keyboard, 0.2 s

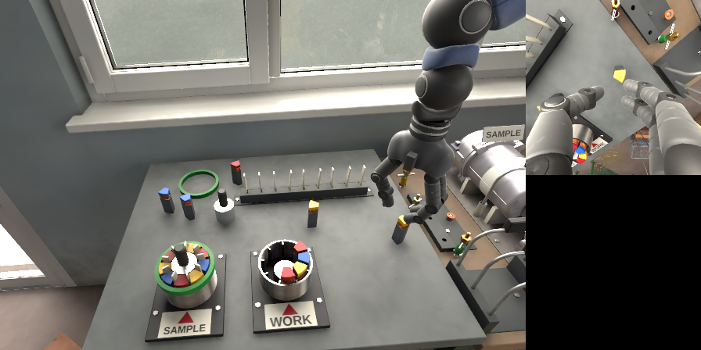R 274 471 462, -1 100 0, 72 0 -69, 30, tips 0 -27 176, 15 26 179, -15 26 178. Base. Camera 593, -2 63 77, 100 4 0

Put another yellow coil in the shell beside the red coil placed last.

> d19 f7 w5 e6
